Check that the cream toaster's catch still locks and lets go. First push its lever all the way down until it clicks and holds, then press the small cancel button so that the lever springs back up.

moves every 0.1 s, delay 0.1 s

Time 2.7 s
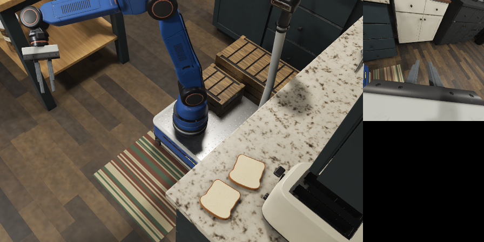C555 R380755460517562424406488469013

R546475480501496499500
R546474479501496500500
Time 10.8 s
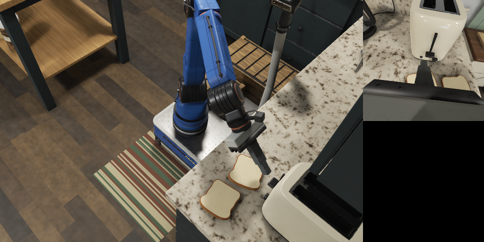C555 R577745370551569449429500429000

R513518497500500500500
R512510494
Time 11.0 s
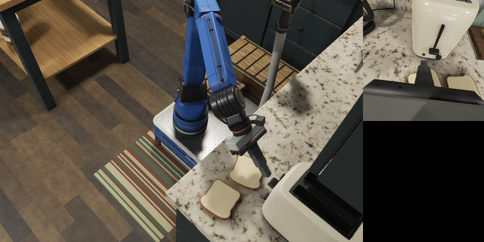C555 R579750370551569449430500429000

R509504494
R505500496
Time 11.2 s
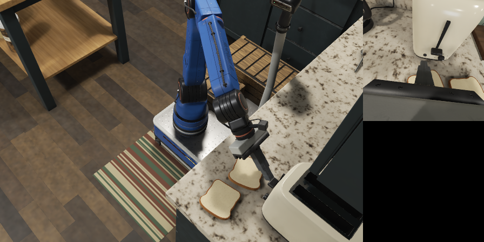C555 R582753369551569449429500429000

hold
hold
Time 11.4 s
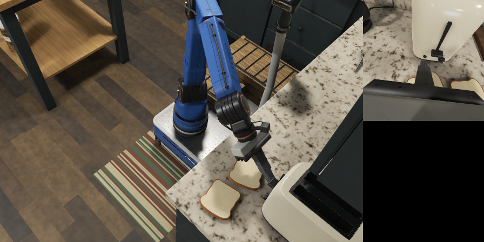C555 R583754368551569449429500429000

hold
R501498500
R503499498
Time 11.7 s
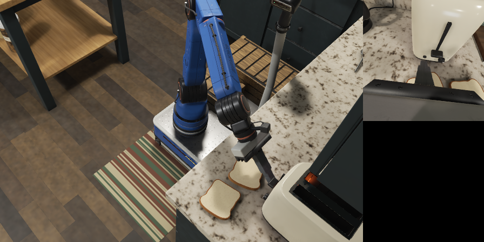C555 R583754368551569449430500429000

R504499497
R504499497
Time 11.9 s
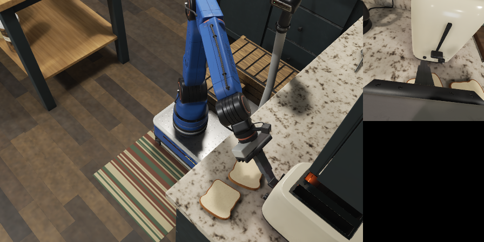C555 R584754367551569449430500429000

R504498497
R503498498
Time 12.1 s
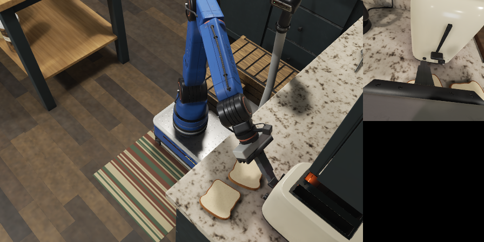C555 R584754366551569449429500429000

R503498498
R503499498
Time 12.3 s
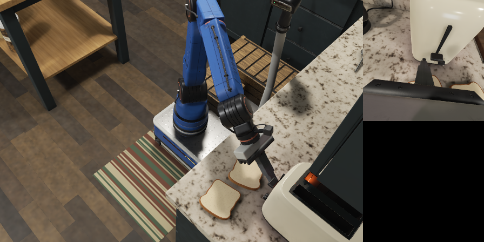C555 R585754366551569449429500429000

R503499498
R503498499
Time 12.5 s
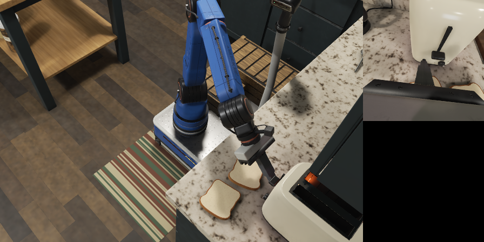C555 R585754365551569449429500429000

R503498498
R500499501
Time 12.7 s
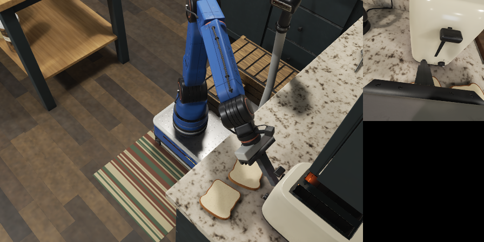C555 R585754365551569449429500429000

hold
hold
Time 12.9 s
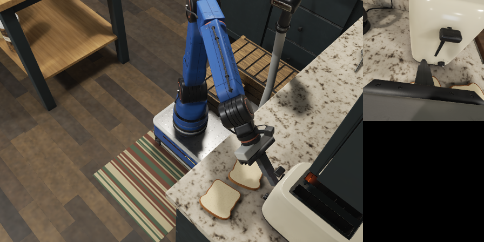C555 R585754365551569449429500429000

hold
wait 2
R498498504
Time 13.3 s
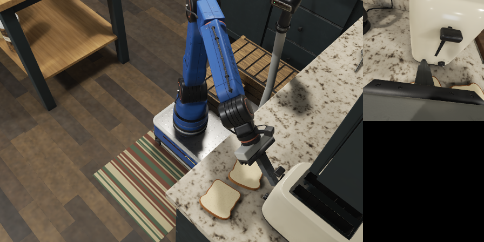C555 R585754365551569449430500429000

R493496509
R486494516
